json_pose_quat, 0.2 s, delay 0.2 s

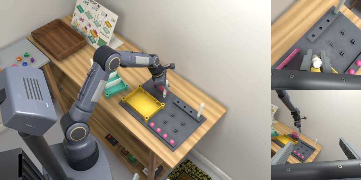R 301 -158 446, 59 80 -7, 74 -52 43, 110. L 582 406 176, 42 -17 -89, -38 -93 0, 17. Base. Camera 174 -429 1327, 16 59 -79, 97 -26 0
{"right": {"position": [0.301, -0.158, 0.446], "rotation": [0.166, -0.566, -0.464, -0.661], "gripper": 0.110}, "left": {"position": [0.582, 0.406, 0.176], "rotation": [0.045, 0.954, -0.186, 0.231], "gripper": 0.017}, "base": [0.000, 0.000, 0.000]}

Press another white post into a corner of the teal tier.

{"right": {"rotation": [0.165, -0.565, -0.464, -0.662]}, "left": {"position": [0.497, 0.465, 0.178], "rotation": [0.026, 0.967, -0.101, 0.230], "gripper": 0.000}}
